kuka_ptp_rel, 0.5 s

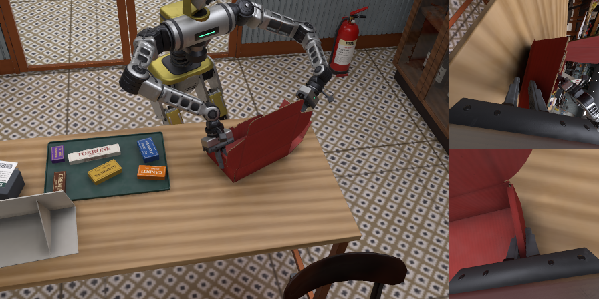R joints 105 42 -124 103 -114 52 72, 534 -205 34, 47 0 -88, 0 -100 0, 9. L joints 58 55 -63 90 115 -55 -157, 510 164 72, 21 -77 -60, 0 -61 79, 20. Torso joints 321. Base. Camera 1503 -978 1377, -55 44 -71, 58 81 5

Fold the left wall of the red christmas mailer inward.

R: PTP_REL {A1 -0.06, A2 0.00, A3 -0.02, A4 -0.01, A5 -0.09, A6 -0.04, A7 0.06}
R: GRIP(0.0)
L: PTP_REL {A1 3.92, A2 -4.01, A3 -2.99, A4 3.44, A5 -4.20, A6 3.62, A7 8.98}
L: GRIP(61.9)
